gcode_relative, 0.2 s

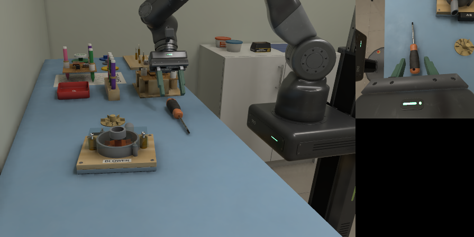R 446 -79 881, 0 61 -79, 100 0 0, 50. Base. Camera 682 799 1172, -26 -89 -38, -96 27 3

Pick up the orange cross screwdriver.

G91 G1 X-1.8 Y-0.3 Z-17.5 A0.0 B0.0 C-0.4 S50.3
